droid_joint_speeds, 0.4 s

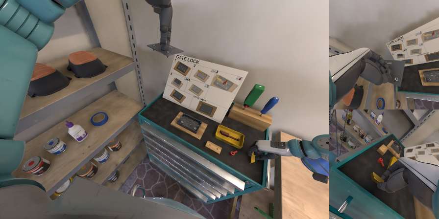R joints 78 70 -106 93 128 -40 -76, 410 -324 18, 1 5 -100, 33 94 5, 2, tips 15 34 124, 17 60 125, 6 43 68. L joints 117 28 -78 93 77 -102 71, 496 125 424, 0 0 -100, -98 -18 0, 18, tips 15 -29 124, 24 -62 125, 6 -61 125. Torso joints 445. Base. Camera 107 21 543, 66 18 -73, 26 -97 0

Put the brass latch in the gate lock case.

[0.06, 0.04, 0.01, 0.05, -0.05, -0.05, 0.08, 1.00, 0.000, 0.000, 0.000, 0.000, 0.000, 0.000, 0.000, 0.000, -0.009, 0.00, 0.00, 0.00, 0.00, 0.00, 0.00, 0.00, 0.97, 0.000, 0.000, 0.000, 0.000, 0.000, 0.000, 0.000, 0.000, 0.000, 0.000, 0.000, 0.000, 0.000]
